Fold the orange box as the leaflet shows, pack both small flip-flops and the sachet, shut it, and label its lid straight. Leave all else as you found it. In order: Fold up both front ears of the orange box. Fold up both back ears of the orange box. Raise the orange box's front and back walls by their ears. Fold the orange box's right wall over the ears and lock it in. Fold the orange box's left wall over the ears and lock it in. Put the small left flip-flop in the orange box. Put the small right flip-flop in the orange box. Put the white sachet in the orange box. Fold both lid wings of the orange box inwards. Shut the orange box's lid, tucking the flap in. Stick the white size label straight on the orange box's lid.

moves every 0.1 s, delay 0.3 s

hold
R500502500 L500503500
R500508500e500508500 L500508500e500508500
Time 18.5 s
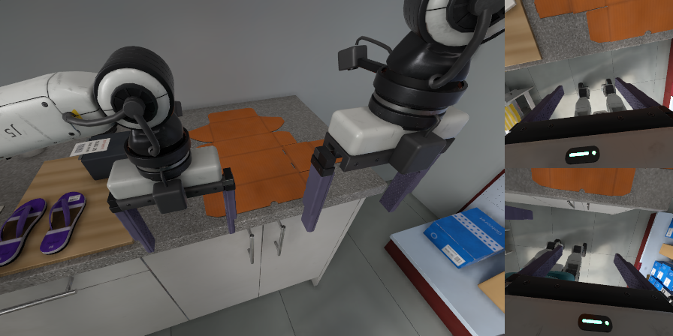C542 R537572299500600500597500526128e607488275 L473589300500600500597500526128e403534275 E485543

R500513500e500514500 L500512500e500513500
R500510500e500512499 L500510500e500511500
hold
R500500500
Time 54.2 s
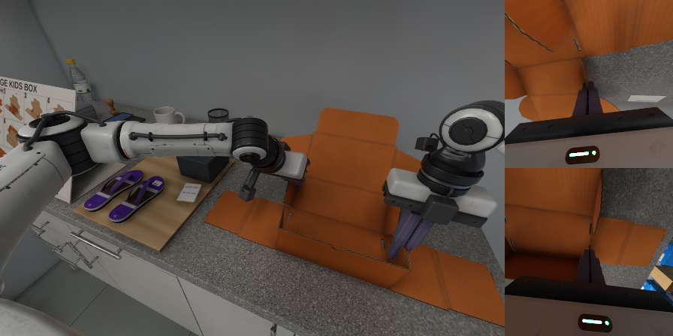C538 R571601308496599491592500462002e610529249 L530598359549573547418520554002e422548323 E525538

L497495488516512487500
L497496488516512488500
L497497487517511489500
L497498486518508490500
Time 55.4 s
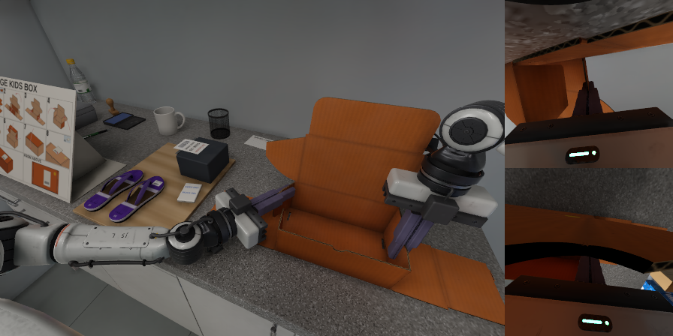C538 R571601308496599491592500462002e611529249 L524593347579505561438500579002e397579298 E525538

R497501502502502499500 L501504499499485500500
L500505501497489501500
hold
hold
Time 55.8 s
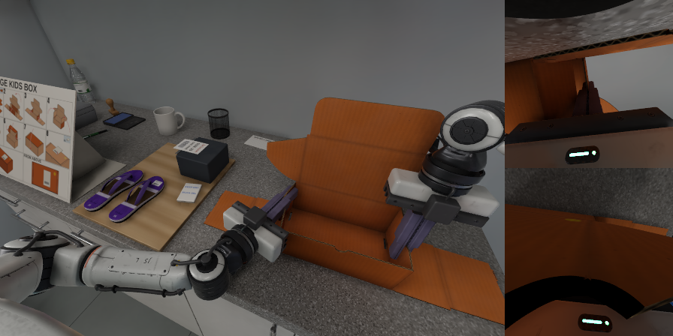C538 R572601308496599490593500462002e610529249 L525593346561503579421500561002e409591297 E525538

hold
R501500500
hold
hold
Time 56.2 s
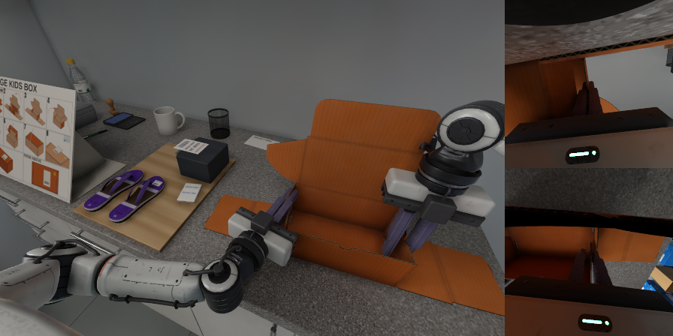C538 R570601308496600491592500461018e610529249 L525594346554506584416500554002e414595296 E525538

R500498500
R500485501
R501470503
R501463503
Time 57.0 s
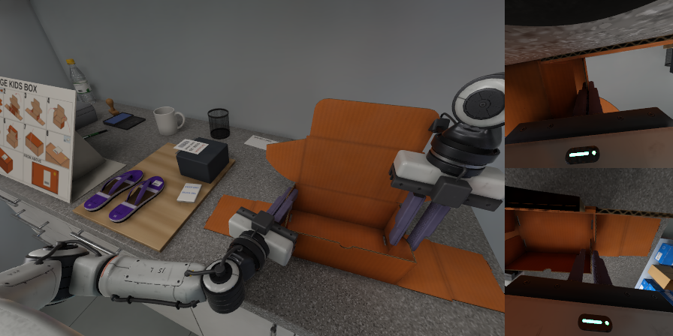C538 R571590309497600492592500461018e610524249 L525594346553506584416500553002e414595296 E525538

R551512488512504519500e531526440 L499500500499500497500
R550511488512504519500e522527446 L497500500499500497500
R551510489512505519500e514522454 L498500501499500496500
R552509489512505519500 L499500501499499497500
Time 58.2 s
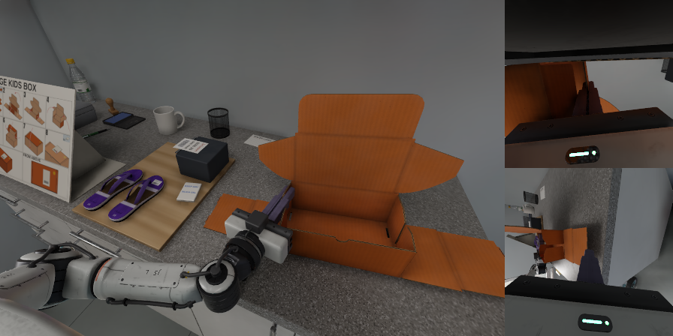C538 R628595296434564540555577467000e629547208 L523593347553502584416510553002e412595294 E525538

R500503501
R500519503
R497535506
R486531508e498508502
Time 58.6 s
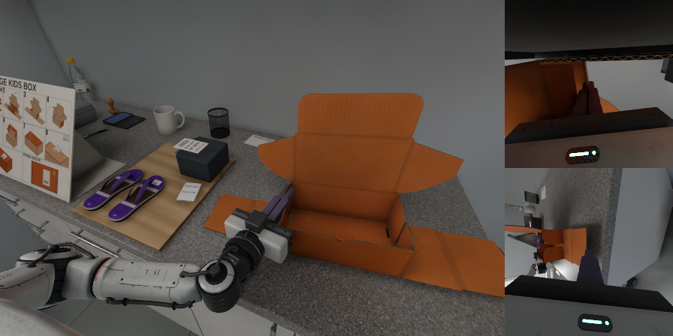C538 R628595297434564539555577467000e629547208 L523593347554503584416510553002e412595294 E525538

R474516509
R472504508
R475496508500501500540 L500500500500500500500
R483484505500501500540 L502500499501500502500
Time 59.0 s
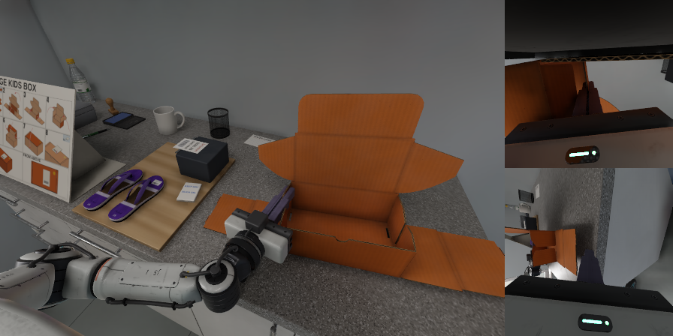C538 R625606299434564539555577468000e628551210 L523593347554503584416510553002e412595294 E525538

R489474503500499500540 L504500499502500505500
R487470504500497500540 L505500498502500507500
R482473506500495501534 L504500498502500506500
R477479508501493502500e499493512 L503500498501501504500
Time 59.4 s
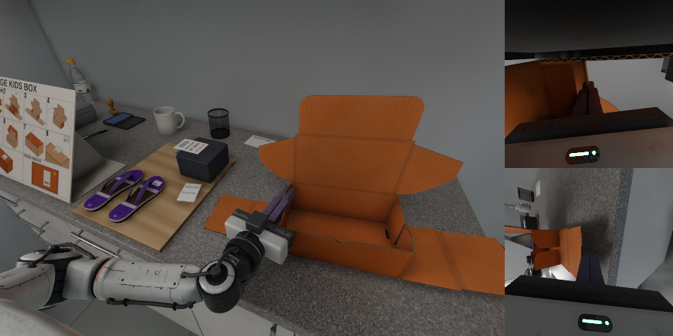C538 R615605302435564540555577467010e629550207 L523594346554503584416509553002e412595294 E525538

R472486509502492504500
R468493510502492504500
R465499511501492504500
R465499511501493504500
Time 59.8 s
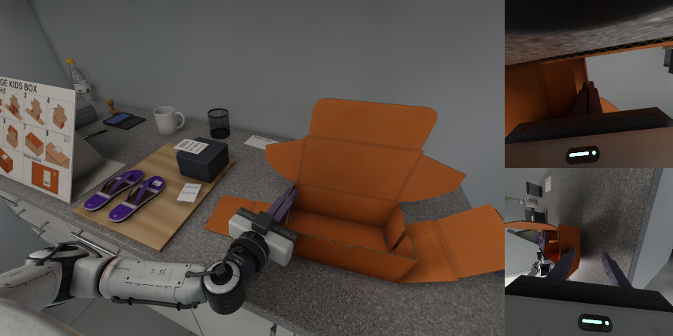C538 R607593305431563536556577471066e629547210 L525594346553505585415500553002e414595296 E525538

R466499511501494503500
R467499510501496501500e497500513
R469498510500497499500e497498511
R472498509499498497500e497497512
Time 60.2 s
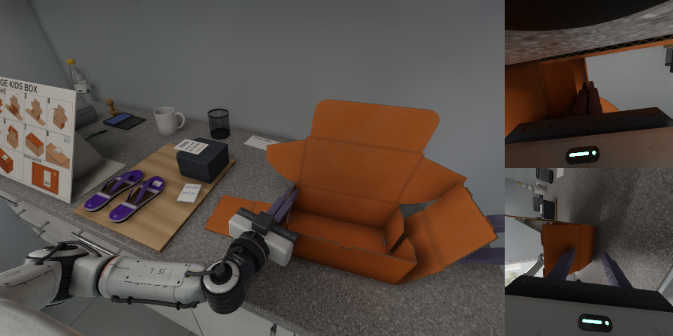C538 R592591309424558528554581480066e628549217 L525594346554505584416500554002e414595296 E525538

R474499508498499495495e497494510
R475500507498500493500e498490509
R476503507498500491491 Le503501502
R486508504496500486500
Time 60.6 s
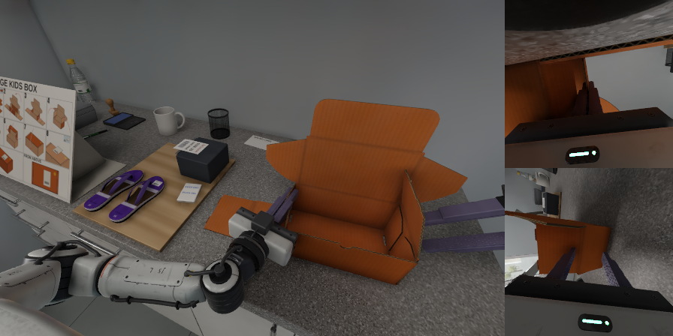C538 R579590313423559524556581482065e626548222 L525594346554505584416500554002e414595296 E525538

R495511502494500481487
R498513500493500480500
R498513500493499480494
R499514500493499479500
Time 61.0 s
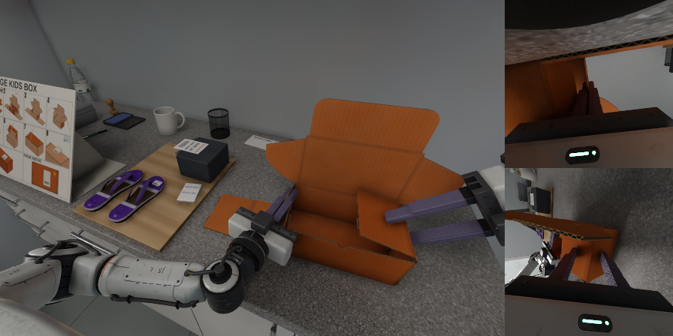C538 R571591316433571521568570479057e625542227 L525594346553505584415500553002e414594296 E525538

R499514500493500479496
R500514500493500479500
R499514500493500480495
R500513500493500480496
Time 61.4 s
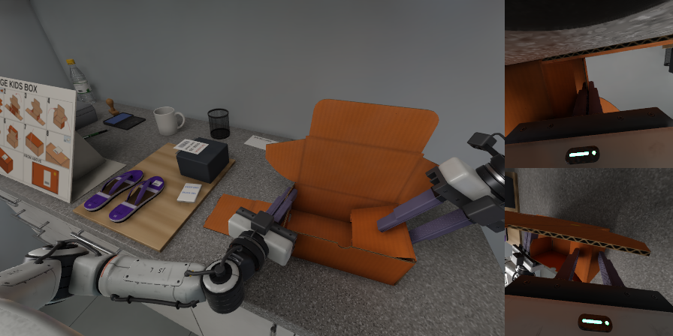C538 R570596316459590513586543473047e621534236 L525594346553505585415500553002e414595296 E525538

R499511500494499482500
R499508500496499489500
hold
hold
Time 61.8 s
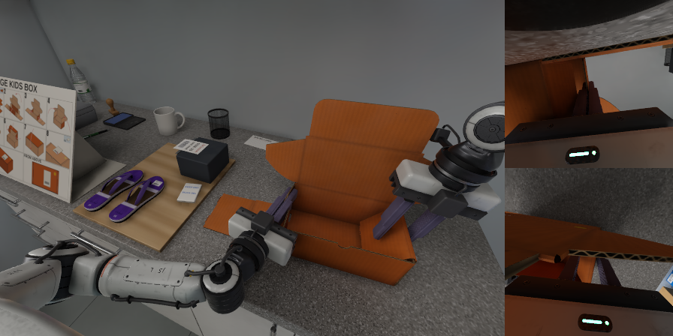C538 R571600316490599503595510470039e612527247 L525594346553505585415500553002e414595296 E525538

hold
hold
hold
R502502499500500501490e501499499
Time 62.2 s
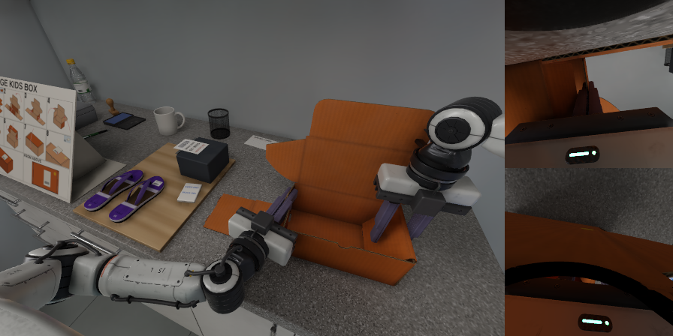C538 R571601316501600500595499470040e607525251 L525594346553505585415500553002e414595296 E525538

R505503498500500501490e502499498
R507502497500500500490
R507501498
R507500498
R507500499501500499490
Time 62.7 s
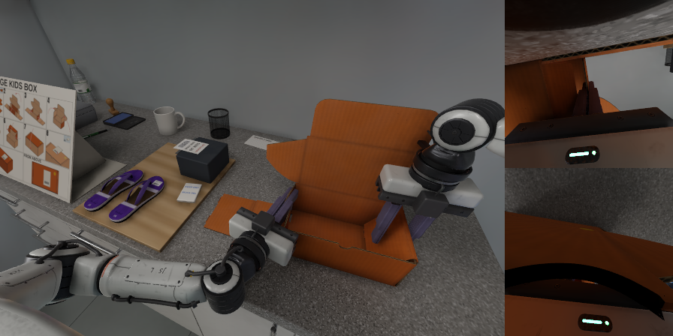C538 R572601316500600500595500470040e608525251 L525594346553505584416500554002e414595296 E525538

R506503504509500497500
R507507510518500494490
R507509514522501492490
R507512516522501491500
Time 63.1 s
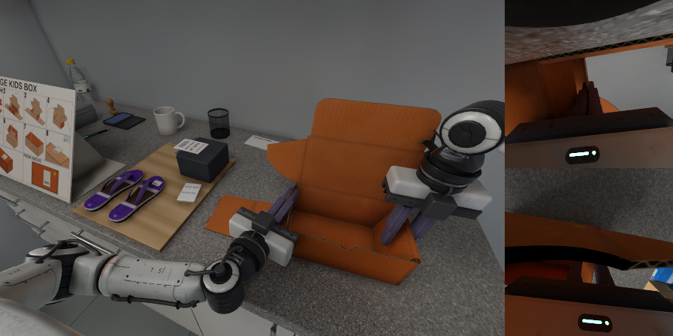C538 R574601315500600503596501470024e610525249 L525593346554505584416500554002e414595296 E525538

R506514516523501491500e507501490
R505514515523502492500
R504512514522502492492
R503509513519502493500
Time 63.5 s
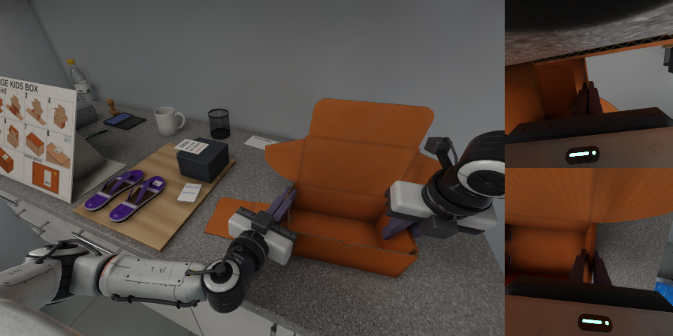C538 R576603321509593534596501471016e616524241 L525594347553505585415500553002e414595296 E525538

R501510509513502495505
R501509506506503496500
hold
R500509503501504498500
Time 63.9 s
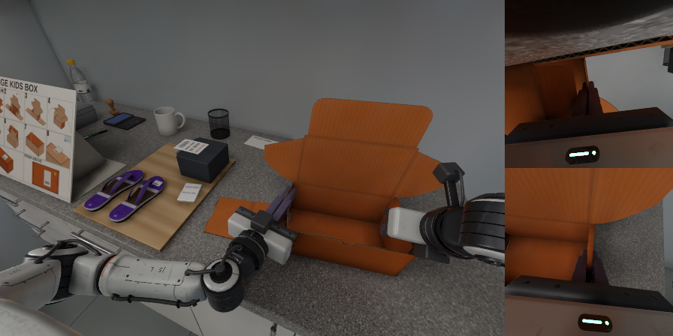C537 R578604325515578561596502473010e619527236 L524594347552505585415500553002e414594296 E525538

hold
hold
hold
hold
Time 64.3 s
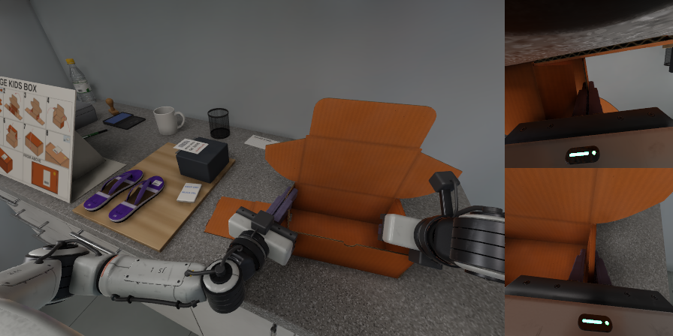C538 R578606326518576563596501471017e619530237 L525594346553505585415500553002e414595296 E525538

R500500507500498499500
R502500513500495499490
R502499510
R500499504500499500500
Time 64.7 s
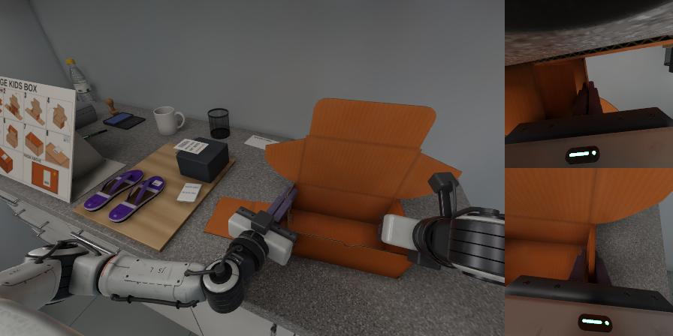C538 R578606326519576563596501471017e619530238 L524594346553505585415500553002e414595296 E525538

L502500498
hold
hold
hold
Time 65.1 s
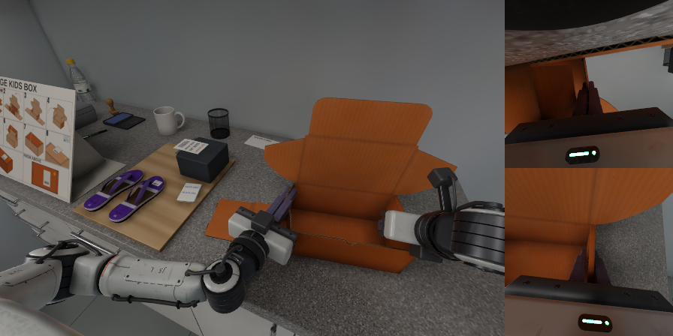C538 R579606329515575564597500476010e619530237 L524594347552505585415500552002e414595296 E525538

R500499502500503500496
R500500502500503500508
R500501503501503499500
R500504504502503499500
R500508504503503499500
R501512504
R501516504
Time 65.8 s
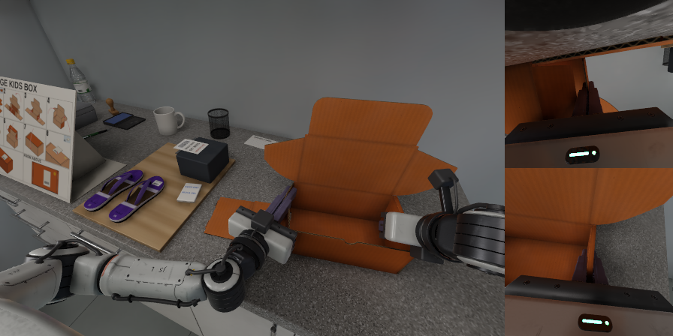C538 R579606329515575564597500477009e620530237 L524594347552505585415499552002e414595296 E525538

R501520504504504499500
R501521504
Re496507508
hold
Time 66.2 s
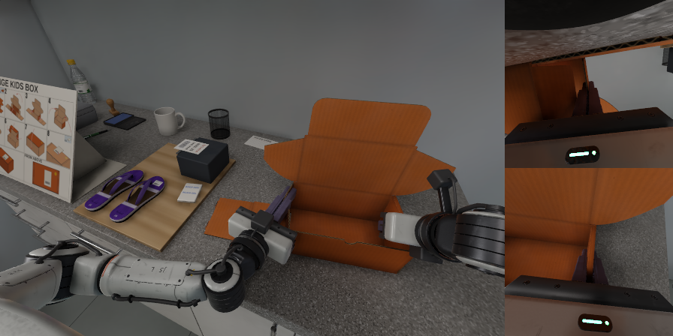C537 R579607330514575565598500478009e620531237 L524594347552505585415499552002e415595297 E525538

hold
hold
hold
L501501501500500500500
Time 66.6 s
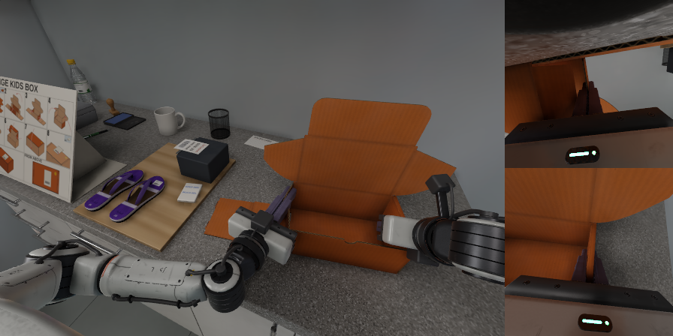C537 R579608331515573566597501477010e620531238 L524594347552505585415499552002e415595297 E525538

hold
hold
L501501501
L501501502500500500500
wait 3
R500507500499502499500 L500501501500500500518
R500502499497502500490
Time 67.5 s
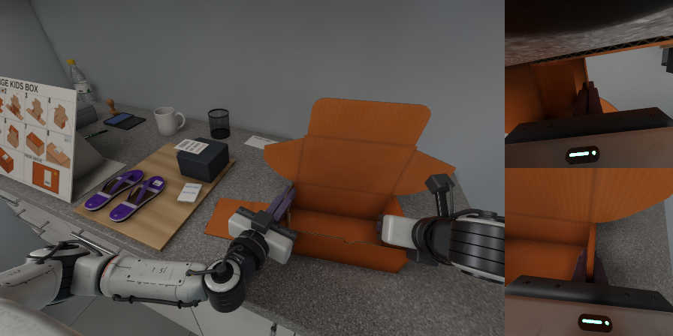C537 R579608331515573566597501477010e619531238 L524594347552505586414500552002e415595297 E525538

R500500499497502500500
R500500499
L500501500
L500501500498501501500
L500499495489502506500
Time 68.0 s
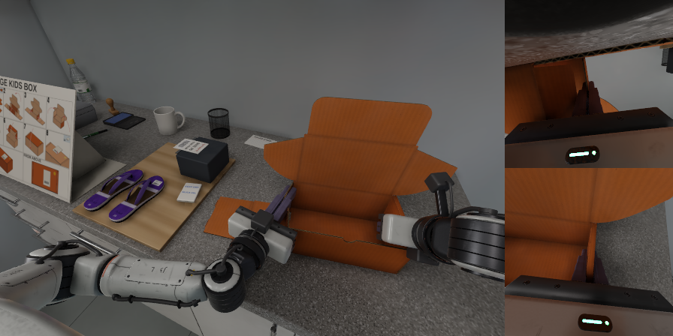C538 R578608330515575565597500476009e619531238 L524594347551505586414500552012e414595296 E525538

L498497490480503512500
L496498488477503516500
L494500488476502517500
L493500488475502516500
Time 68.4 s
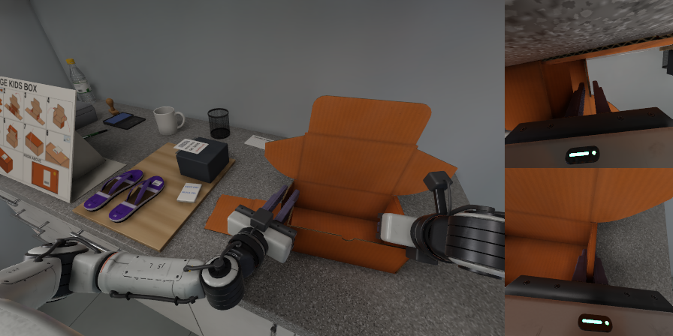C538 R579608330516575564597500475009e619531238 L524594346552513584415500553020e414593298 E525538

L494500487476502515500
L501500488482501512500
L511500489489501507500
L519500491495501503500
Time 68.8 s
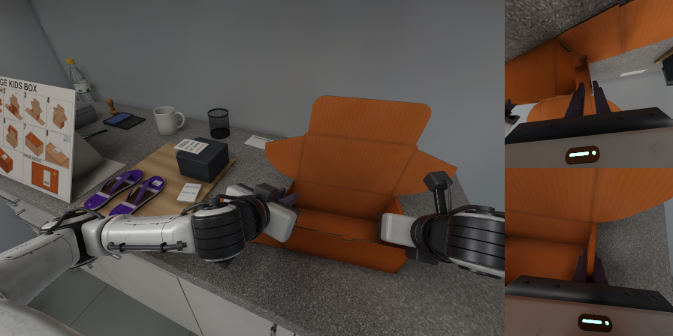C538 R579608330516575564597500475009e619531238 L521593341547553570417500556020e421585308 E525538

L520499494
L508489499
L494478503
L488474505
